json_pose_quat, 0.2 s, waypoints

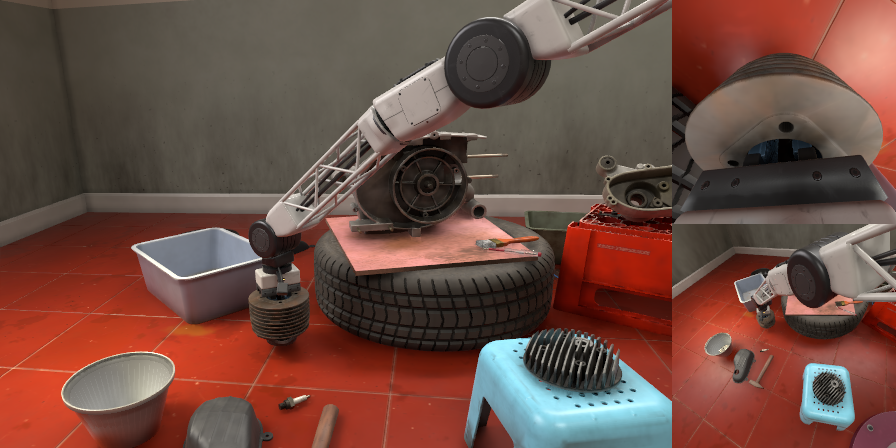R 1104 334 105, 0 0 -100, 21 98 0, 19. Camera 65 881 643, 79 -55 -27, -58 -82 -3
{"arm": {"position": [1.104, 0.334, 0.105], "rotation": [0.002, 0.106, 0.994, 0.002], "gripper": 0.019}}

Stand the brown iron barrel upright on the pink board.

{"arm": {"position": [1.109, 0.336, 0.121], "rotation": [0.000, 0.106, 0.994, -0.002], "gripper": 0.032}}
